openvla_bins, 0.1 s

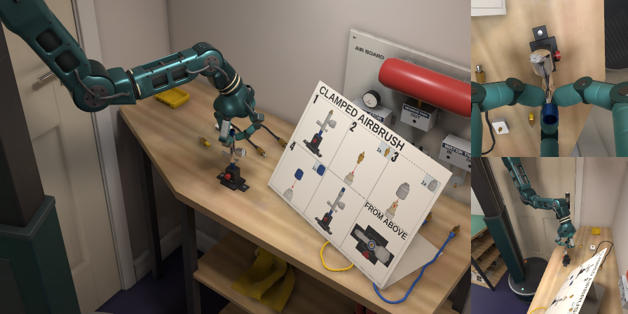R -9 -41 1683, -5 78 63, -99 4 -14, 11, tips 0 -14 136, 12 7 137, -11 6 136. Camera 1171, -1 -77 -63

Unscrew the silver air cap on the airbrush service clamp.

128 128 128 128 141 140 14 128 125 130 132 130 131 123 130 130
